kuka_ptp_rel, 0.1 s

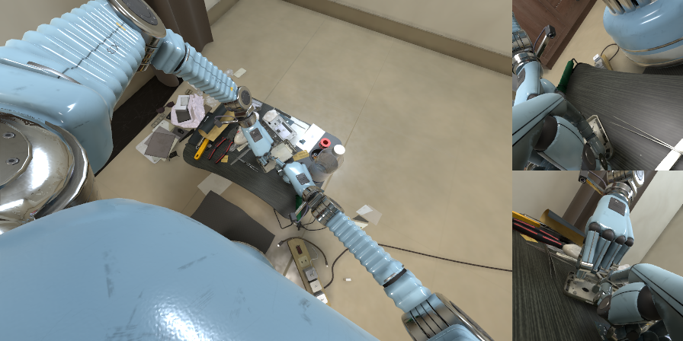R joints 49 39 -61 89 -2 -8 44, 534 64 272, 4 24 -97, 60 77 21, 0, tips 34 119 86, 32 167 127, 6 63 69, -9 58 62, -21 58 56. L joints 94 63 -110 81 -34 35 56, 549 181 293, 22 17 -96, 40 88 25, 0, tips 17 -75 126, 17 -105 127, 6 -68 81, -9 -63 72, -21 -61 63. Torso joints 14. Camera 276 29 925, 31 19 -93, 52 -86 0

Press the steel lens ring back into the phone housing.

L: GRIP(0.5)
